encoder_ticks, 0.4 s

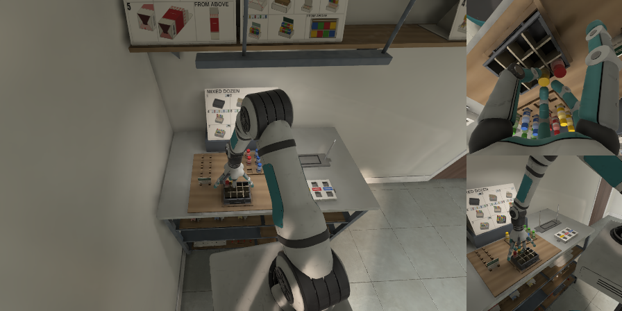R joints -8 49 104 3 26 12, 567 77 90, 0 3 -100, 99 -12 0, 26, tips 0 -21 146, 94 -31 143, 12 17 147, -12 16 146, -95 -32 142. Torso joints 869. Base. Camera 20 174 961, 63 -11 -76, -17 -99 0
1959,2608,3233,2087,2345,2182,26,0,-21,146,94,-31,143,12,17,147,-12,16,146,-95,-32,142,869,0,0,2048

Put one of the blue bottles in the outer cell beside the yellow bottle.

1988,2563,3233,2083,2391,2158,34,0,-25,146,112,-36,130,15,20,147,-15,20,146,-112,-36,130,869,0,0,2048
